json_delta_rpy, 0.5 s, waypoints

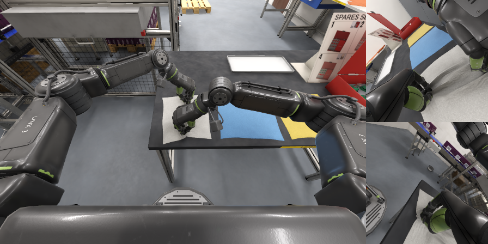R 366 -2 16, 0 0 -100, 1 100 0, 0, tips 16 40 122, 23 44 123, 7 45 125, -13 47 122, -28 49 109. L 538 -15 15, 0 -1 -100, -1 100 -1, 0, tips 17 -41 121, 21 -54 125, 3 -46 124, -12 -47 122, -28 -49 109. Base. Head 0 55. Camera 95 -1 471, 57 0 -82, 0 -100 0

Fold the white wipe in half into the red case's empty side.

{"right": {"position": {"x": -0.9, "y": -0.1, "z": -1.8}, "rotation": {"roll": -0.1, "pitch": 0.3, "yaw": 0.0}, "thumb": {"thumb_x": 2.5, "thumb_y": 21.5, "thumb_z": -10.0}, "index": {"index_x": -3.5, "index_y": -11.5, "index_z": -6.4}, "middle": {"middle_x": -1.9, "middle_y": -6.5, "middle_z": -3.7}, "ring": {"ring_x": 0.1, "ring_y": 0.7, "ring_z": -0.1}, "little": {"little_x": 0.5, "little_y": 0.3, "little_z": -0.1}}, "left": {"position": {"x": 0.3, "y": 1.0, "z": -0.6}, "rotation": {"roll": 0.3, "pitch": 0.4, "yaw": -0.3}, "thumb": {"thumb_x": 1.8, "thumb_y": -23.4, "thumb_z": -9.3}, "index": {"index_x": -1.0, "index_y": 17.1, "index_z": -6.3}, "middle": {"middle_x": 1.9, "middle_y": 6.9, "middle_z": -3.7}, "ring": {"ring_x": 0.0, "ring_y": -0.5, "ring_z": 0.0}, "little": {"little_x": 0.1, "little_y": 0.0, "little_z": 0.0}}, "base": {"forward": -0.2, "left": 0.6, "turn_left": 0.0}, "head": {"pan": 0.1, "tilt": -0.1}}
